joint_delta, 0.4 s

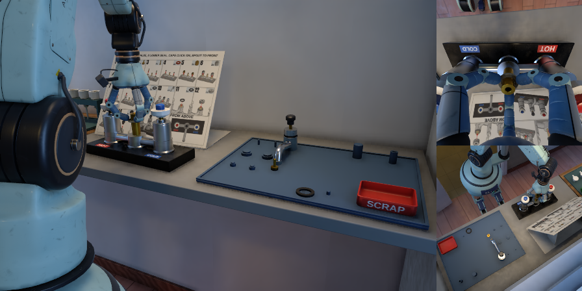R joints -28 7 111 -6 52 -27, 358 193 102, 0 0 -100, 52 85 0, 29, tips 0 -24 132, 19 11 133, -19 11 132. Torso joints 193. Base. Camera -257 -404 308, 83 46 -32, 48 -88 -2

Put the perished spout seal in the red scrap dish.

R497465463505573494485t500504498i493497496m506497497
